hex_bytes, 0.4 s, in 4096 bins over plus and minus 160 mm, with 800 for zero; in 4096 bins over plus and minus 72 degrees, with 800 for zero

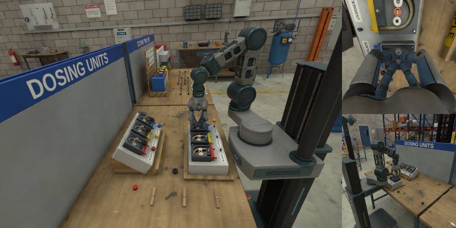R 122 488 816, 0 100 1, -64 0 77, 16, tips 0 -19 157, 17 0 157, 0 16 157, -17 0 157. Base. Camera 612, -2 46 89, 100 5 0

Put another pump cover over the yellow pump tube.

800801799800800800C4A80078280088A8008008008B380276B800802800800800
